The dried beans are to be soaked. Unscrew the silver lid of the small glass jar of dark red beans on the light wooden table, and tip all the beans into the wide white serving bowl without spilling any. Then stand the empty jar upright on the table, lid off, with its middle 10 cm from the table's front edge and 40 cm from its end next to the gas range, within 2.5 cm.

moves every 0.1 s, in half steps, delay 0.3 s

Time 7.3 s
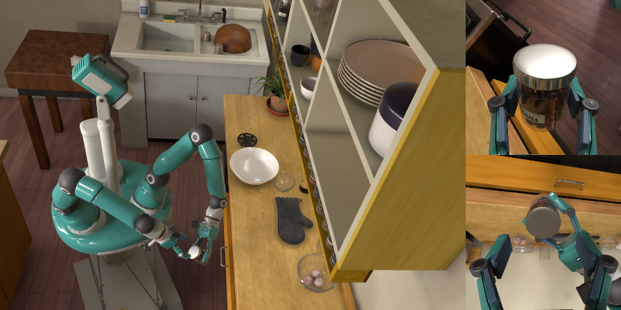C544 R488851483561578514475502597078e388779496 L502871486474559424431544557053e495780570

R504502502
R510510502
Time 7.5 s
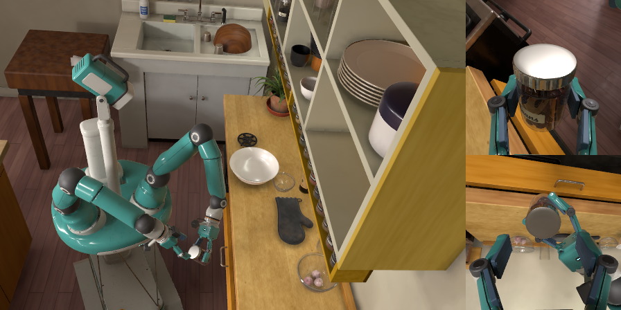C544 R488851483561578514475502597078e388779496 L502871486474559424431544557054e495780570

R517520506
R523528506
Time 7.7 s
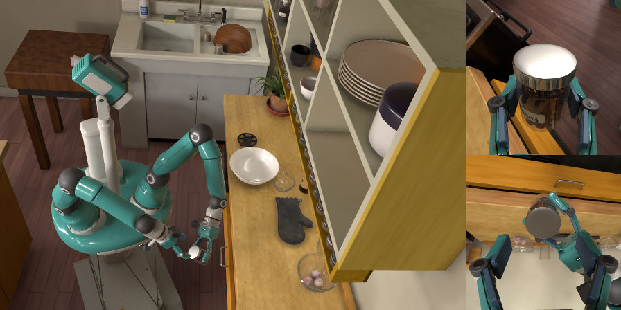C544 R488851483562578514475502597078e388779496 L502871486474559424431544557054e495780570

R523530506
R522524505500500500460
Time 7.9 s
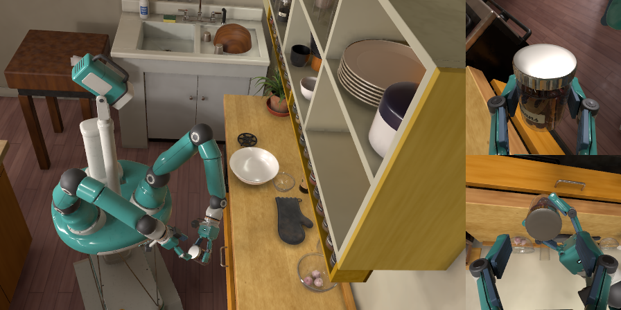C544 R489853484562577514475502597078e390779496 L502871486474559424431544557054e495780570

R515516505500500500460
R507508503500500500460
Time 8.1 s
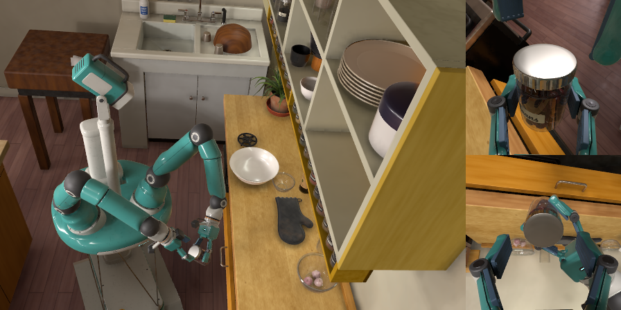C544 R493857484561578514475502597078e394782495 L502871486474559424431544557054e495780570

R503502503500500500460
R499498502500500500460
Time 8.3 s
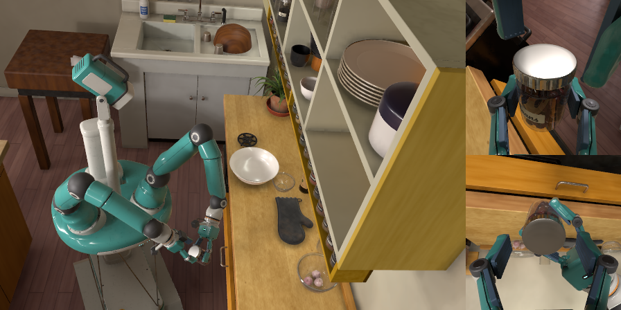C544 R494859485561578515475502597078e396783495 L502871486474559424431544557054e495780570

R499498502500500500460
R499498502500500500490 L499498502
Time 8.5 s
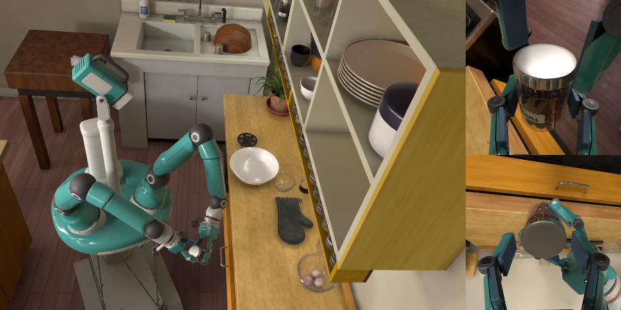C544 R495860485561578515475502597056e397783495 L502871486474559424431544557054e495780570

R499498502500500500490
R500498500500500500490
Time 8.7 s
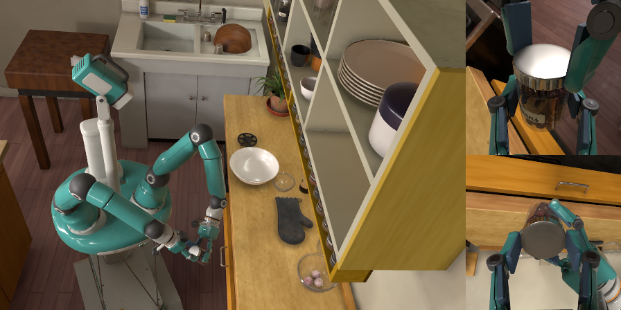C544 R495860485561578515475502597055e397783495 L502871486474559423431544557054e496780570

hold
hold
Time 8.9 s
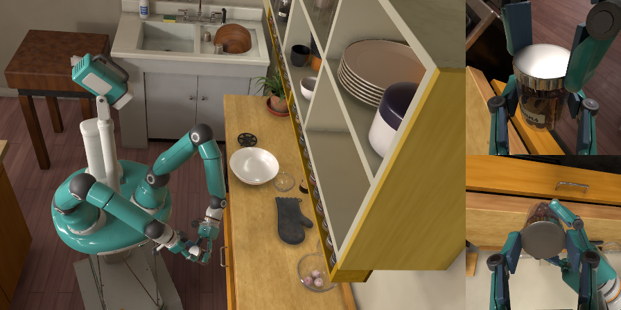C544 R495860485561578515475502597055e397783495 L502871486474559423431544557054e496780570

R497496501490490498500
R497494501480478495500
R497494501470464493500
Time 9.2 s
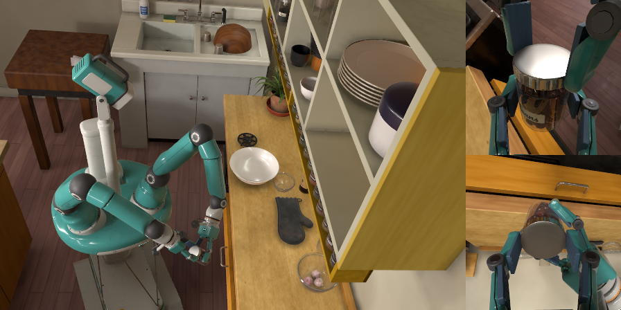C544 R495860485561578515475501597055e397784495 L502871486474559424431544557054e496780570

R497496501462452492500
R498496499452440489500
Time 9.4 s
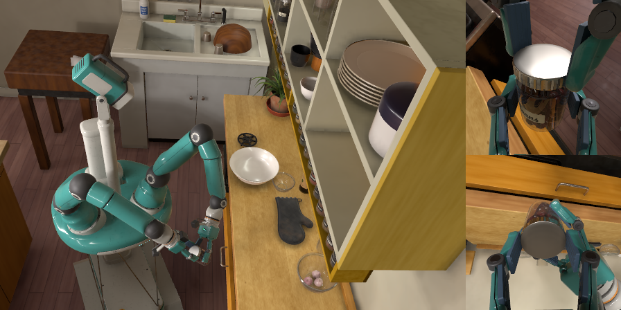C544 R495860485561578514470506595055e397783495 L502871486474558423431544557054e496780570

R498496499445430486500
R498494499440426486500
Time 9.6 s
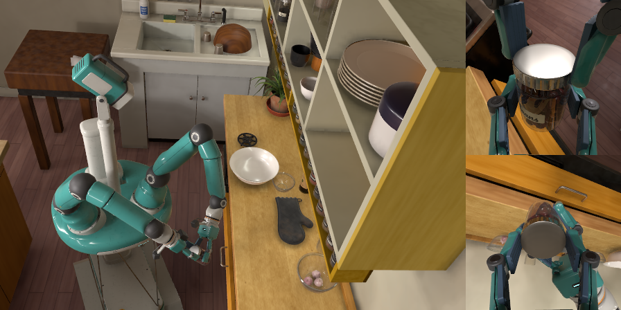C544 R495860485561578514452522585055e397783495 L502871486474558423431544557054e495780570

R497494501440424486500
R499494502440424486500
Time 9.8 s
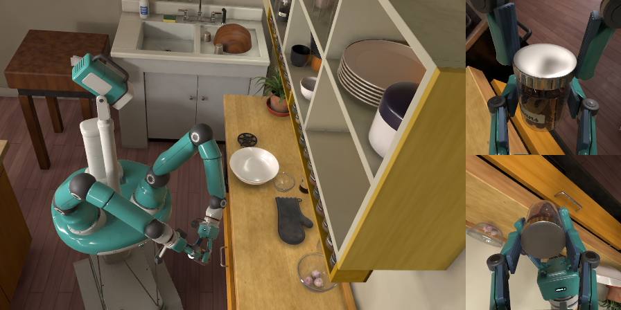C544 R495860485561578514438536569055e397783495 L502871486474559423431544557054e495780570

R500496500440426486500
R498496499440426486500
